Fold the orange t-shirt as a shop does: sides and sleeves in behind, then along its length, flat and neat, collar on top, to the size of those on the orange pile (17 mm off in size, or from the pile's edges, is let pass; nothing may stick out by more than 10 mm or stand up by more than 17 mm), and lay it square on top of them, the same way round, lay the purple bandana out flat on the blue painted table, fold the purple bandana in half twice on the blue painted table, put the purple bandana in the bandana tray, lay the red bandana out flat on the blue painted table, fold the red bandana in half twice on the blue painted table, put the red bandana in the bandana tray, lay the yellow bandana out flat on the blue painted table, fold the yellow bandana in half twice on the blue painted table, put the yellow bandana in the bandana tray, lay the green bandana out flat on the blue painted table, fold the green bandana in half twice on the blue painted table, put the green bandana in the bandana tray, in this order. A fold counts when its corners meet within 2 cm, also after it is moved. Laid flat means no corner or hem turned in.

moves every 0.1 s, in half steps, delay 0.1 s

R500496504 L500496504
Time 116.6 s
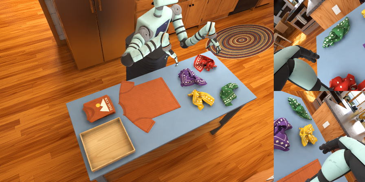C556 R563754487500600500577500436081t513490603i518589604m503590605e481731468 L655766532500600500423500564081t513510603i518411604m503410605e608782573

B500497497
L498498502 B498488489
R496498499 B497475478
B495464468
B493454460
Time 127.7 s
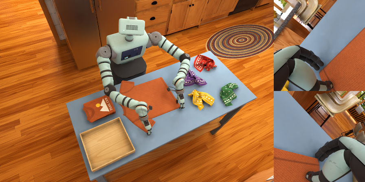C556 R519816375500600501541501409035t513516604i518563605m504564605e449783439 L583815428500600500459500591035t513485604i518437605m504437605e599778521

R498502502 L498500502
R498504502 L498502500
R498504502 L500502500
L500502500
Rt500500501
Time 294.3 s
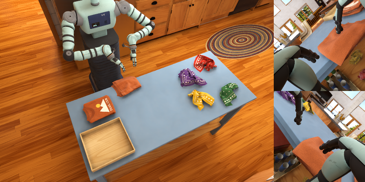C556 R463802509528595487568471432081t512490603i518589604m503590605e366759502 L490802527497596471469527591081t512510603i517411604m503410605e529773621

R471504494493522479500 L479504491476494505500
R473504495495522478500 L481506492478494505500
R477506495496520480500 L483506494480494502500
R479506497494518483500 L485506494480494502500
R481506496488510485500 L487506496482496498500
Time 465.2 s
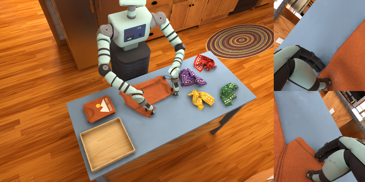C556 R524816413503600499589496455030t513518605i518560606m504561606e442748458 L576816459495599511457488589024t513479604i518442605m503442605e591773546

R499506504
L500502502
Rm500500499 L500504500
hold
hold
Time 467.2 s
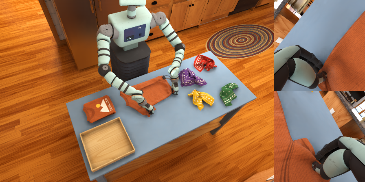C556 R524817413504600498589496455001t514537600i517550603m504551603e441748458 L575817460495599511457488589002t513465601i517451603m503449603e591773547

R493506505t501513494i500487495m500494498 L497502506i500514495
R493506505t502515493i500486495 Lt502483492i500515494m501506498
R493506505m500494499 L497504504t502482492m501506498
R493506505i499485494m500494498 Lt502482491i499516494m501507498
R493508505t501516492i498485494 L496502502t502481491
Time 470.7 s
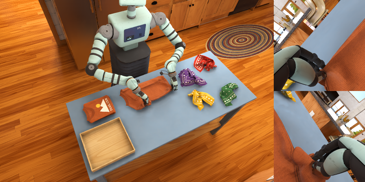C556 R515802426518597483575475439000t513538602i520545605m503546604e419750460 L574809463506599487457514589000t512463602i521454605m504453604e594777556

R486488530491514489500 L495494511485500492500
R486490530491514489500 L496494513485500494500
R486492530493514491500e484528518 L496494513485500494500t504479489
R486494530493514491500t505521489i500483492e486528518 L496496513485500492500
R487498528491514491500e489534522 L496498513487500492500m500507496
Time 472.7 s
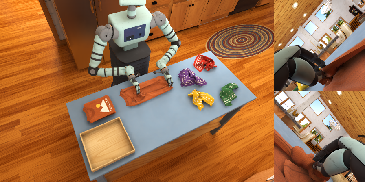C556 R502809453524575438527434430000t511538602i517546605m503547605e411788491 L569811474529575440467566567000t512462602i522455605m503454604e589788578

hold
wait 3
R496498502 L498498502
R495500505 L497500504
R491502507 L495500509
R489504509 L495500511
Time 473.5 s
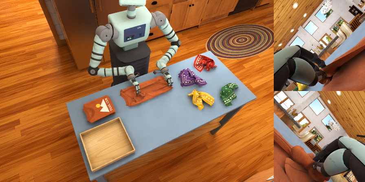C556 R502810453523575437527433431000t511538602i517546605m503547605e410789492 L569812474529575440467566567000t512462602i522455605m503454604e589788579

R489506509e492496499 L493502511
R489504509 L493502509
R491504507 L495502507
R493502505 L497500506
hold
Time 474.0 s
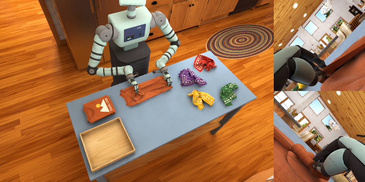C556 R499811455523574437527433431000t511538602i517546605m503547605e408788493 L568812476529575440467566567000t512462602i522455605m503454604e588789580

R498498502
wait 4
L498498500
hold
hold
hold
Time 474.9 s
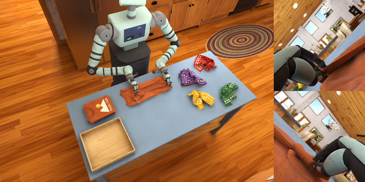C556 R499812455523575437527433431000t511538602i517546605m503547605e408788493 L567813476529575440467566567000t512462602i522455605m503454604e588789581

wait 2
Rt504519490i499485493m501492496 Lt504482491i495515493m501506497
Rt503506496i500495497m501500498 L500496500t502495497i496506497m500498499
R500496500t501487501i499510500m500511500 Lt501513502i498492500m500488501
Rt500478502i498516501m500514500 Lt502523503i499484501m500488501
Rt501475503i498519501m500515501 Lt503525503i499482501m500485501
Rt500484502i499512501 Lt501517501m500491500
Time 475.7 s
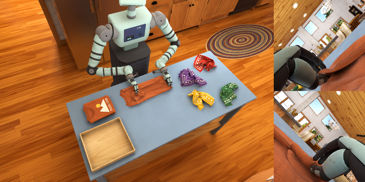C556 R499812455523575437527433431018t513525604i518555605m503557605e408788493 L567813476529575440467566567018t512475604i519445605m503444605e588789580

Rt500494500i499505500m500504500 Lt500506500i499495500
Lt500504500
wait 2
Li500501500
R500496500 L500496500t500504501
R502494498 L502496498
R501494496 L501494496t499504501
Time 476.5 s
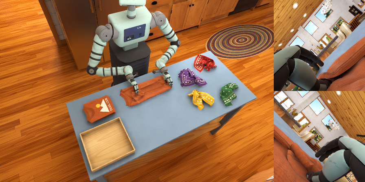C556 R499811455523575437527433431035t513516604i517563605m503563605e408788493 L567812476529575440467566567035t513484604i518437606m503437605e588789580

R501494494 L503494494
R501492494 L503494494
R501492496 L503494496t500502500
R502492498 L502492498
R502492498 L502490498t500500499
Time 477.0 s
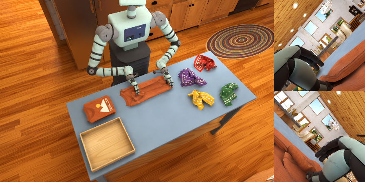C556 R500810453523575437527433431035t513515604i517563605m503563605e408788492 L568811474529575441467566567038t512487605i518437606m503437605e589789579

R500492500 L502490498t500498499
R498490502 L498492502
R495490507 L495492509t500498500e504496501
R492490515 L492490515
R491490523 L491488521
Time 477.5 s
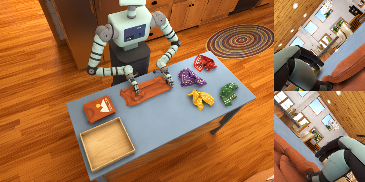C556 R499808454523575437527433431035t513515604i517563605m503563605e408788492 L568810475529575440467566567036t512485604i518437606m503437605e589788579

R489488526 L489488526
R489486524 L489486524
R490486517502500500500t500495500i500505500m500505500e492498501 L490486517t500504500i500495499m500496500
R495484509506498501500t500493500i500507500m500507500 L493484511504500501500t500507500i500493499m500493500
R497482504511498505500 L495478507511500505500i500493500
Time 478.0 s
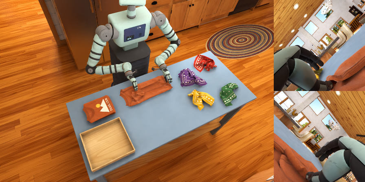C556 R497806459523575439527434430039t513514604i517565605m503565605e406788494 L565807480529575441467566568039t512486604i518435605m503435605e589789583

R499476504515496506500m500504500 L497474504517498508500
R499474504521494509500 L497472504522500511500e504494481
R498474502526494511500 L495470505524500511500e505494475
R500474502526494511500 L494470503524500511500
R500476502523494509500 L496472500524500511500
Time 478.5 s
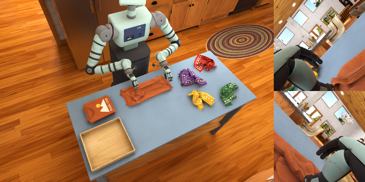C556 R496800460519587455536451420049t513509604i517570605m503571605e406786492 L564800482522587456462549578049t512491604i518429606m503430605e590788579

R500478502521494507500 L496478502519500510500
R500484502515496506500 L496482502515500508500
R498488502508498503500e507494489 L498488502509500505500
hold
hold
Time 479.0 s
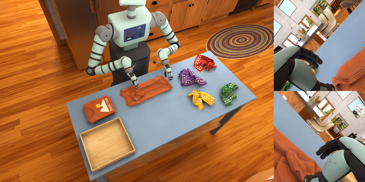C556 R496796461516594469541465416049t513509604i517570605m503571605e408786489 L563797482515594469459535584049t512492604i518429606m503430605e587789574

R500498502500500500500 L498496502500500500500
hold
Re501490488
Re495462458
Re494438438
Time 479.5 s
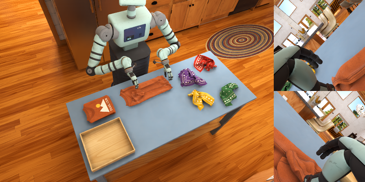C556 R496796461516594469541465416049t513509604i517570605m503571605e408785488 L563796482515594469459534584049t512492604i518429606m503430605e587789573

Re500428434 L500498500
Re504426437
Re509430446
hold
Re503484490
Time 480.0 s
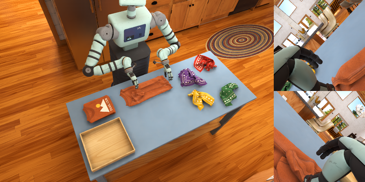C556 R496796460516594469541465416049t513509604i517570605m503571605e408766471 L563796482515594469459535584049t512492604i518429606m503430605e587789573

hold
hold
hold
R500498498504500501500t500496500i500504500m500504500
R501498496509502505500t500494500i500505500m500505500
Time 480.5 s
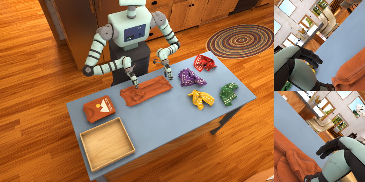C556 R496797461516594470541466415049t513509604i517570605m503571605e409765470 L563796482515594469459535584049t512492604i518429606m503430605e587789573

R503498492515502508500
R504500487519502510500
R506502483526504511500
R508502481530504512500
R509502479532504514500
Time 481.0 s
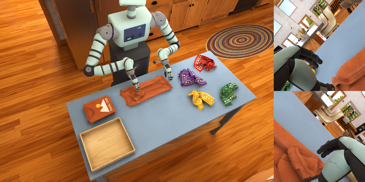C556 R497798457507599488541486410060t513503604i517575605m503575605e411762467 L563796482515594469459535584049t512492604i518429606m503430605e587789573

R509502479534504516500e526470479
R507504479534504514500e526472481
R508504481532504514500
R508506481530504514500
R506508481528504513500
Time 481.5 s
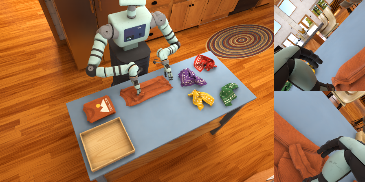C556 R499800452492598519537521409060t513503604i517575605m503575605e418755462 L563797482515594469459534584049t512492604i518429606m503430605e587789573

R504508487521502509500
R503506492515502506500
R501510496508502503500
R500512500504500501500
R499516504
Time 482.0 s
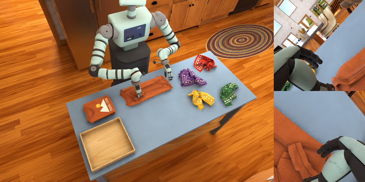C556 R500803449486593535533538413060t513503604i517575605m503575605e423753460 L563796482515594469459535584049t512492604i518429606m503430605e587789573

R499520504
R499522504
R499520506
R499514508
R499506510
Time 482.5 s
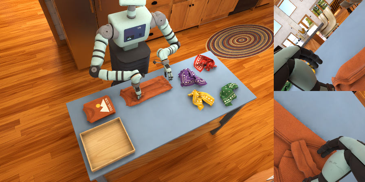C556 R500809450486592536533538414060t513503604i517575605m503575605e424757462 L563796482515594469459534584049t512492604i518429606m503430605e587789573

R498500512
R498498514
R498498518
R499496520
R497496521
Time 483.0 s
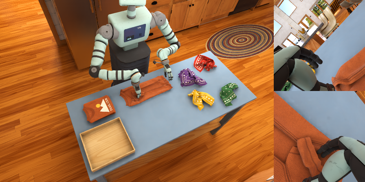C556 R500810454486593535533538414060t513503604i517575605m503575605e423758462 L563796482515594469459535584049t512492604i518429606m503430605e587789573

R497496523
R499496522
R499496522
R497494523
R497494523
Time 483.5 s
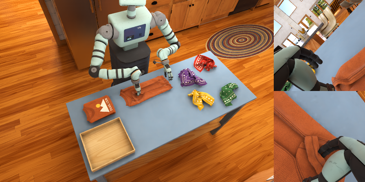C556 R499809460486593535533538414060t513503604i517575605m503575605e423758462 L563796482515594469459535584049t512492604i518429606m503430605e587789573

R499494522
R499494522
R497496525
R496498529
R496498529
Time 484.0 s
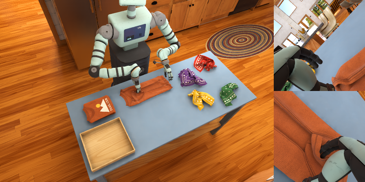C556 R499809466486593535533538414060t513503604i517575605m503575605e422758462 L563796482515594469459535584049t512492604i518429606m503430605e587789573

R498496531
R498496532
R496498533
R496498531
R498496529e504510503
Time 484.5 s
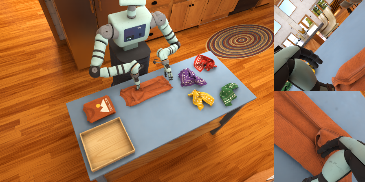C556 R498809474486593535533538414060t513503604i517575605m503575605e423758462 L563796482515594469459535584049t512492604i518429606m503430605e587789573

R497496525
R497498523
R498496518
R499492512
R501486510
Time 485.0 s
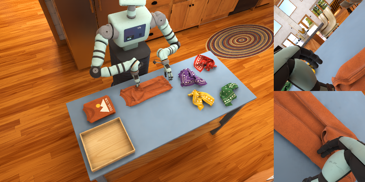C556 R498808480486593535533538414060t513503604i517575605m503575605e424760463 L563796482515594469459535584049t512492604i518429606m503430605e587789573

R501478510
R499474510
R499472508
R501472508
R501474506
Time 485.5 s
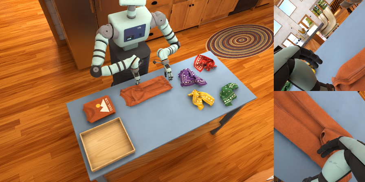C556 R498803482486593535533538414060t513503604i517575605m503575605e426756461 L563796482515594469459535584049t512492604i518429606m503430605e587789573

R499482504
R499490504
R500494502
hold
hold
hold
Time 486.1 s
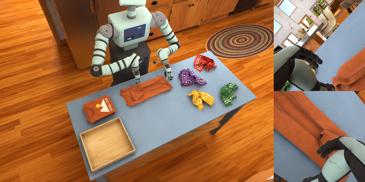C556 R498800482486593535533538414060t513503604i517575605m503575605e427752460 L563796482515594469459535584049t512492604i518429606m503430605e587789573

R500496502t500508500i500495500m500494500 L500496502500502500500t500494500i500505500m500505500
R502496504498498498500t500513500i500489500m500489500 L500498502502504500500
R504496503498494498500i500488500m500488500 L502498500502508500500t500494500
R506494503498490498500i500496500m500498500 L502498500502512500500t500496500i500505500m500505500
R511494505496488497500t500500501i500499500m500499500 L504498500502516500500t501494499m500502500
R513492504496486497500t500501500i500498500m500499500 L504498500502520500500t500499500i500502500e537468505
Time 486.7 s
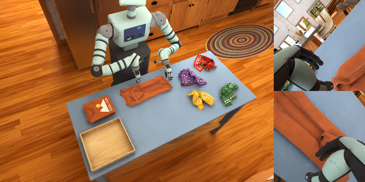C556 R499799482486593534537536415037t513515604i517564605m503565605e427753460 L564797482513594469464533587038t513486604i518434606m503435605e590787574

R513492504496484497500t501511499i500490499m500494499 L504498500504522500500t500494499i500505499m500502500
R515492506493484495500t500502500i500498500m500498500 L506498497504526500500t500501501i500501500m500501501
R517492508493482495500t500506499i500496499m500498499 L505498495504528498500m500501500
R519492506493480495500t500496500i500503500m500500501e511516507 L506500497504530498500
R519492506493480495500t500497500 L506500497506532499500t500501500i500499500
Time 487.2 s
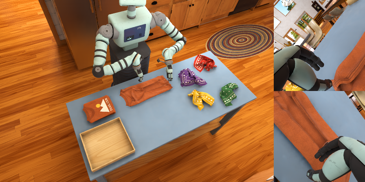C556 R504798483485595526551530420030t513519604i517560605m503563605e430755460 L565797481508595470485531594032t513483605i518438605m503437605e600777576

R519492508493480495500 L506498497506534499500
R521494507493480493500 L507498495506536499500
R521494507493478493500 L507500495506536499500
R519494508493478495500 L507500495506536499500
R519494508493480495500 L505500495506536499500
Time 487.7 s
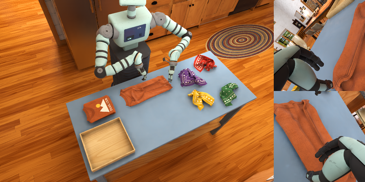C556 R510797484485597517568522430033t513517604i517562605m503563606e433758461 L567798479500597474517525595033t513484605i518437605m503438605e609764576

R519496508495482495500 L505498495506536499500
R519498508496482497500 L507498495506538497500
R523498507498478498500 L507500495506536497500
R525498509500478498500 L505500493506534499500
R528498511500476498500 L505500495506534499500
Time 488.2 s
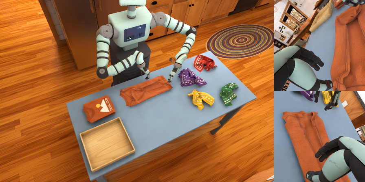C556 R515797486486598510580517442033t513517604i517562605m503563606e437760462 L569799478494598480546520586034t513484605i518437605m503438605e614750571

R531500510500474498500 L503500496506534497500
R534500512500474498500 L501500496506532497500
R534500512500474498500 L501502496504530500500
R536500514500472496500 L502500498504526500500
R538500513500472496500e528514511 L502500498504524500500
